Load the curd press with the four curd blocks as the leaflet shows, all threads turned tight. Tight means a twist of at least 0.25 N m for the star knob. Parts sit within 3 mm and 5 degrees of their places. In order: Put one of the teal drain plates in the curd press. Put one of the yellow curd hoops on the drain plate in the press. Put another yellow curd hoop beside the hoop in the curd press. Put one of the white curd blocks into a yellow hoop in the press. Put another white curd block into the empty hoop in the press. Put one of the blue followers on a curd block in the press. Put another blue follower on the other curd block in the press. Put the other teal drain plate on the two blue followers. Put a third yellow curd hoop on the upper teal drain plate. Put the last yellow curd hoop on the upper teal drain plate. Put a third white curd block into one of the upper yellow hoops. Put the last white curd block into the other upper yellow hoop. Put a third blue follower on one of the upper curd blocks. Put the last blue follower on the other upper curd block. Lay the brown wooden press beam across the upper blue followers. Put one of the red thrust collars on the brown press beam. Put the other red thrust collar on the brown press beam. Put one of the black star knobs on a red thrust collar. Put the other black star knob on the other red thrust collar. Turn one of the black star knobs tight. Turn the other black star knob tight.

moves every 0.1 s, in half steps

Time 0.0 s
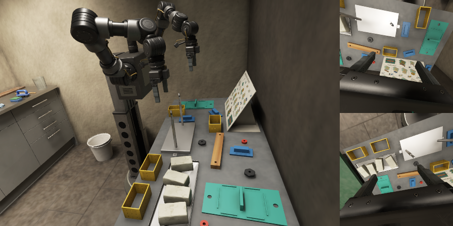C526 R483581455500600500529500596110e420498455 L529574539500600500529500596110e499491603

hold
R500496500 L500496500
R500486500e500486500 L500486500e500486500
R499472502e500472500 L499472502e500472500
R499460502e500460500 L499460502e500460500
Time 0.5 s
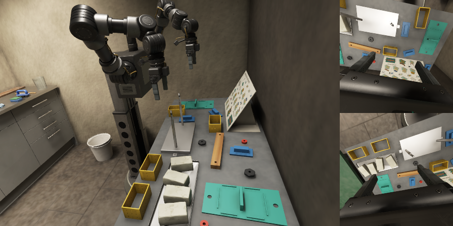C526 R483577455500600500529500596110e420495455 L529570539500600500529500596110e499488603

R499450502e499456504 L499450502e497456501
R500446500e498452506 L500446500e496454501
R500450500e499454502 L500452500e497456501
R500458500e500458500 L500458500e500458500
R500458500e500458500 L500458500e500458500
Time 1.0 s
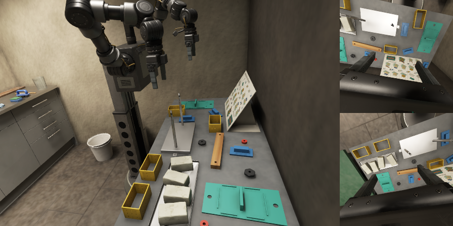C526 R483564455500600500529500596110e420484456 L529557539500600500529500596110e498477603

R500458500e500458500 L500456500e500458500
R499460502e501460498 L500460500e502458501
R499458502e500458500 L499458502e502458501
R500458500e500458500 L499458502e500458500
R500460500e500458500 L500460500e500458500
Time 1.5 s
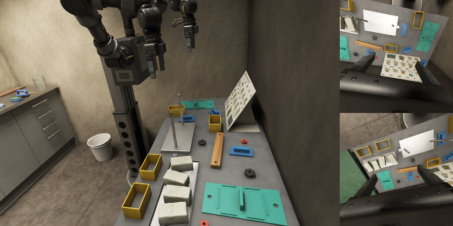C526 R483553455500600500529500596110e419473456 L529546539500600500529500596110e498466603

R500458500e501458498 L502460501e501458498
R500456500e501456498 L500458500e500456500
R500460500e501458498 L500460500e502456501
R499468502e502462494 L499468502e504460499
R499482502e502476494 L499482502e504474499
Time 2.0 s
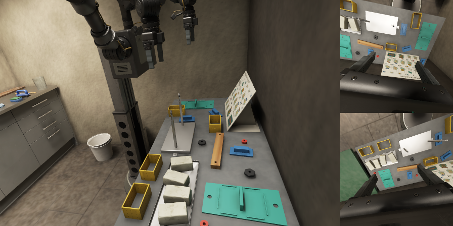C526 R483543455500600500529500596110e420462455 L529536539500600500529500596110e499455603

hold
hold
hold
hold
hold
hold
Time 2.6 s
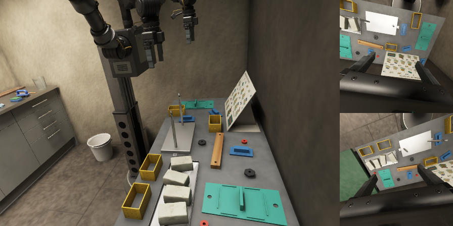C526 R483543455500600500529500596110e420461455 L529536539500600500529500596110e499453603

R500498500
R497498497501502498500
R494500492501504496500
R489500488503504497500
R486500485504506495500e473510493
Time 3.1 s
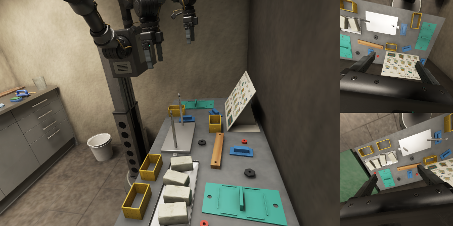C526 R482543454502600501531498595110e417462454 L529536539500600500529500596110e499453603

R483502482506508494500e463514490
R480504478507510492500e456520485
R477508475509510491500e451528484
R475512475510512489500e447534482
R475516475513512487500e446542480
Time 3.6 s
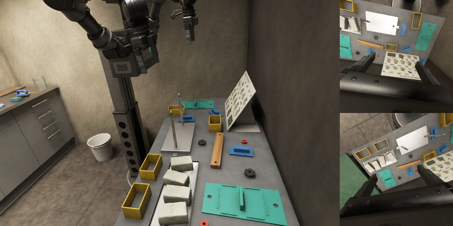C526 R476545448510599508539488591110e406468450 L529536539500600500529500596110e499453603

R476520477513512487500e444548477 L500498500
R477528480515510486500e447556476
R480534485517510487500e448562474
R487538489520508485500
R493544496520506485500
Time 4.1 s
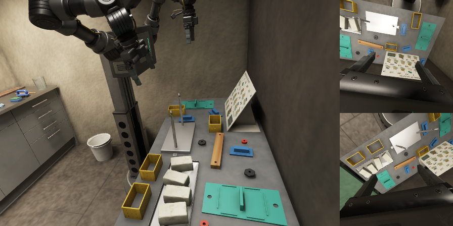C526 R471553443524595522544470584110e392484443 L529536539500600500529500596110e499453603

R501550503522504486500
R509552509522502486500e476588471
R520554517522498484500e491594470
R529554527522494486500e500596468
R539552536522490486500e518590470
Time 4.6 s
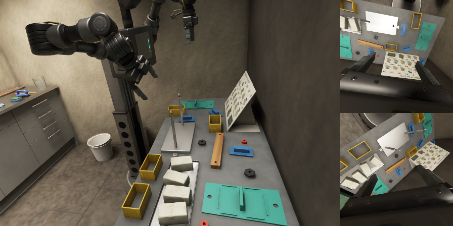C526 R474566446536584540539448576110e388507436 L529536539500600500529500596110e499453603

R549548544519486487500e531584470
R557542551516484489500e546578471
R561536556516482491500e559570473
R564528561512478489500e570558475
R565524564509474491500e577550479
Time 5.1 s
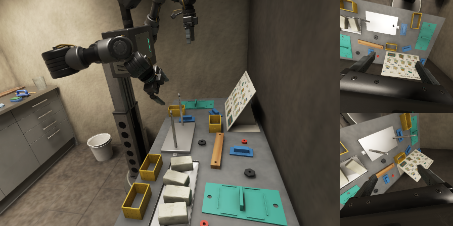C526 R489577460536573558521433572110e401526428 L529536539500600500529500596110e499453603

R566518568505472491500e585536484
R564510566500474494500e589518485
R561504565496472494500e594502491
R554500560493472496500e592490495
R549496554489472496500e592476501
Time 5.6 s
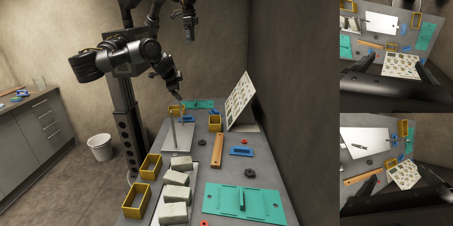C526 R505580477524572565498433574110e425530426 L529536539500600500529500596110e499453603

R544492546485474495500e584464507
R539492536482476496500e578452511
R534492526480476497500e573444514
R530492512475478498500e571438522
R527494494471480499500e560434522
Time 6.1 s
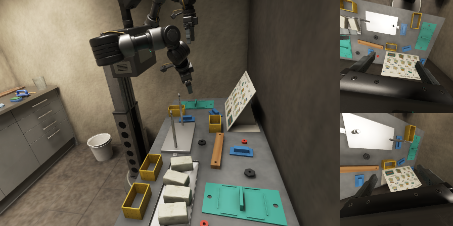C526 R515578485512582557479446582110e445518429 L529536539500600500529500596110e499453603

R521496475467480497500e549432525
R516496457465482499500e540430526
R511496442465484499500e531434527
R506494432466484501500e523438527
R501492427468486502500e517446525
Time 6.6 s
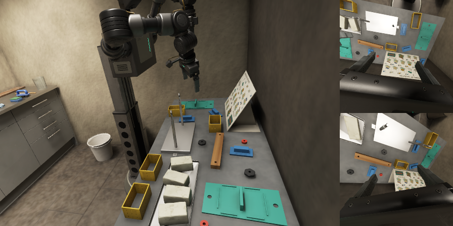C526 R519577473506595531465473589110e454501435 L529536539500600500529500596110e499453603

R498488423470488503500e513450523
R495484427472490503500e508454522
R492482434473490504500e506460521
R492482442478492503500e504466518
R491484453482494504500e504472514
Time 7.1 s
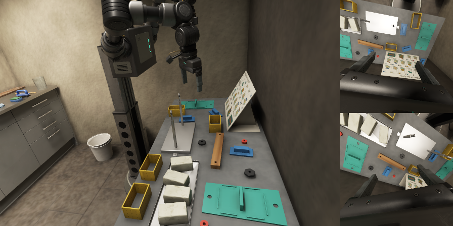C526 R518573455502600508456493590110e456490441 L529536539500600500529500596110e499453603

R492486461484496503500e503478511
R494488473489496503500e501484509
R497492484
R500496494
hold
